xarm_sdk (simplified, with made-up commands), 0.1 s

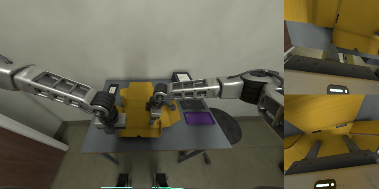R 394 -50 816, 0 14 -99, -100 1 0, 78. L 285 118 872, -2 0 -100, 0 -100 0, 0. Base. Head 0 48. Camera 115 0 1313, 67 0 -74, 0 -100 0
right.set_servo_cartesian([393.7, -50.3, 815.9, -179.9, 8.1, -90.5])
right.set_gripper_position(601)
left.set_servo_cartesian([285.4, 118.1, 871.9, -179.9, 1.1, 0.0])
left.set_gripper_position(0)
base.move(0.0, 0.0, 0.0)
head.move(-0.1, 47.9)

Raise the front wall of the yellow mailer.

right.set_servo_cartesian([392.3, -50.5, 804.0, -180.1, 8.2, -90.1])
right.set_gripper_position(602)
left.set_servo_cartesian([314.4, 118.1, 871.3, -180.0, 0.0, 0.1])
base.move(-0.1, 0.0, 0.0)
